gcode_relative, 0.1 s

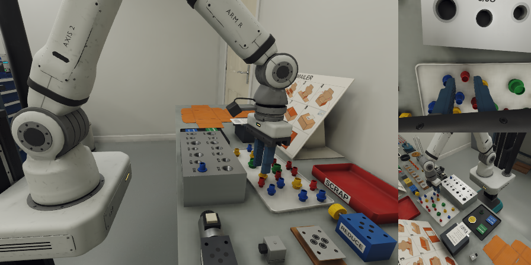R 544 -30 869, -1 0 -100, -19 98 0, 27. Base. Camera 350 -456 1114, 8 94 -34, 100 -8 1

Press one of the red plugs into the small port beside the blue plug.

G91 G1 X1.3 Y0.6 Z-2.1 A-0.1 B0.5 C0.7 S26.6
